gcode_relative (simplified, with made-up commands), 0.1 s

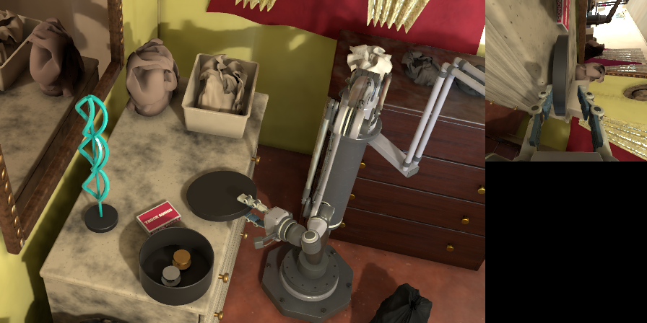R 435 44 63, 18 -95 -26, 4 -26 97, 43. Camera 1225 914 1466, -46 -52 -72, -81 58 9

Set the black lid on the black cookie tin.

G91 G1 X-0.3 Y-0.1 Z0.6 A0.0 B0.0 C0.0 S3.1
